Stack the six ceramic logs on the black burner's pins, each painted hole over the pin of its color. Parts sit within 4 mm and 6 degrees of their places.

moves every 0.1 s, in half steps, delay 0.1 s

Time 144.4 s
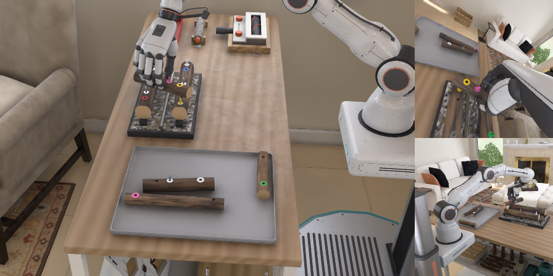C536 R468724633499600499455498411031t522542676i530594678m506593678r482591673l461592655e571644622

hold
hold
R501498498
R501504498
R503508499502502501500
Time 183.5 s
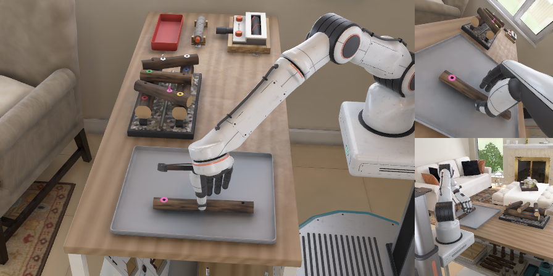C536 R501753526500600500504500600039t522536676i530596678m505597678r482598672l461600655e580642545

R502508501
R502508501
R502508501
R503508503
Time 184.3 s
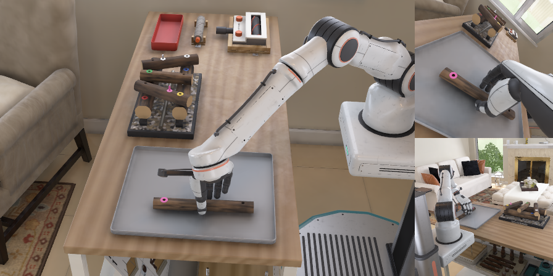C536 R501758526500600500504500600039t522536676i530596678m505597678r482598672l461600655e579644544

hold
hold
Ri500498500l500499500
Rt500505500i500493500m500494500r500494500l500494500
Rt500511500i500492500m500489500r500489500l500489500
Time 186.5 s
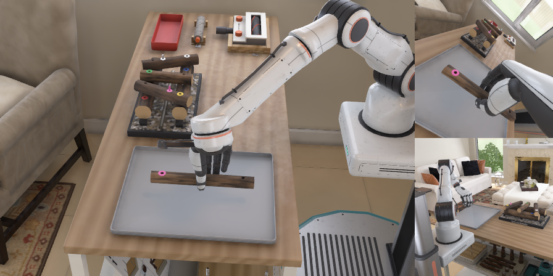C536 R500734529500600500499500600027t523542676i529590678m506590678r482589673l461587655e585632550

R479416587500466500500
R476440600502460501500t501536487r500495498
R473464612502456501500
R471482616502454501500
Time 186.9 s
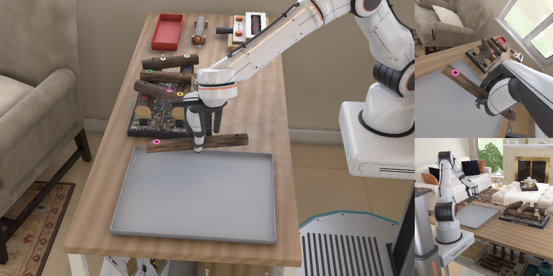C536 R496717547500600499474501597027t523542676i529590678m506590678r482589673l461587655e594617563

R473492619502454501500
R471496622499452502500
R470496620499452502500
R471496622501452503500
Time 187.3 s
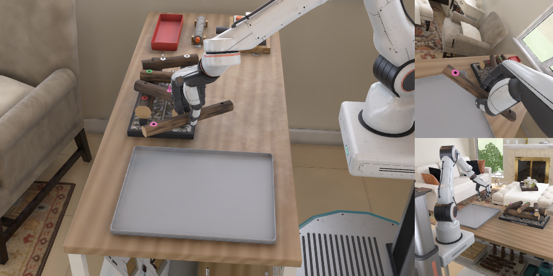C536 R490715572501600499442501582027t523542676i529590678m506590678r482588672l461587655e602609577

R473498619500454504500
R473498617500454504500
R475496607501458503500
R477496592501466503500
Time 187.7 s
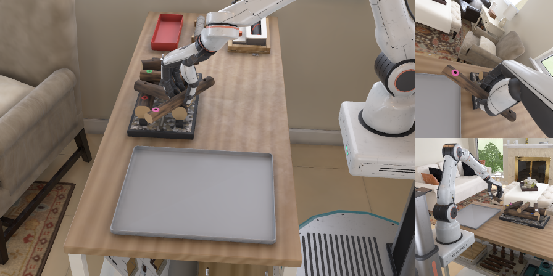C536 R483715598501600500417501555027t523542676i529590678m506590678r482588672l461587655e606606588

R480496580498470504500
R481496572498472504500
R482496570501474503500
R482498568501476503500
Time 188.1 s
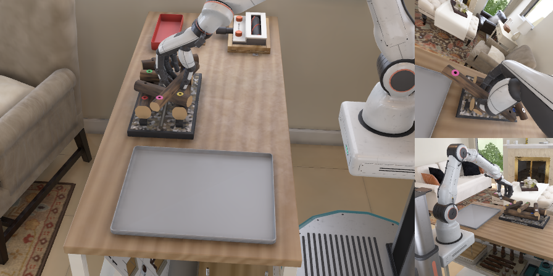C536 R479715616501600500406501533027t523542676i529590678m506590678r482588672l461587655e604607595

R483498567499476502500
R484498569499474502500
R484500571499472502500
R481500577499470502500t500536487i500478493
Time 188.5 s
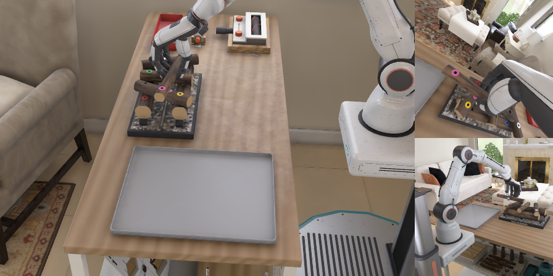C536 R475715630501600500401501514027t523542676i529590678m506590678r482588672l461587655e599611603

R480502585499466502500
R480504585499466502500
R484506571499472502500
R487506551499480502500
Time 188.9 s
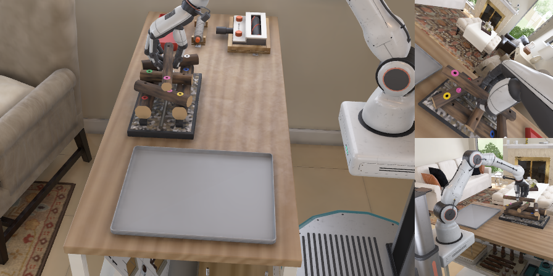C536 R471716648501600500401501489027t523542676i530590678m506590678r482589672l461587655e591619614

R494506530499488502500
R499506513502494501500
R502504505502498501500
R502500501
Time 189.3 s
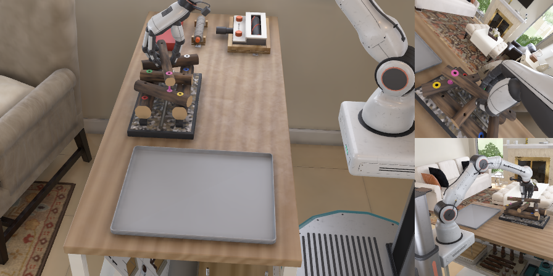C536 R469718656500600500402500478027t523542676i530590678m506590678r482589672l461587655e587625620

hold
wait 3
R502496496
hold
R502498496
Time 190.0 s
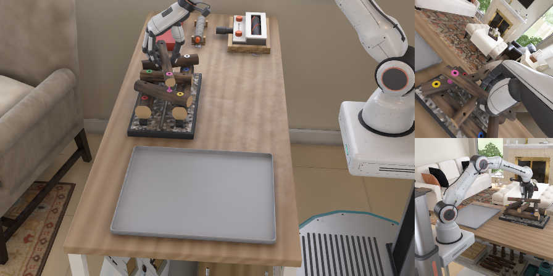C536 R469718656500600500402500478027t523542676i530590678m506590678r482589672l461587655e587625620

hold
hold
hold
R503500499
R504504500501502503500
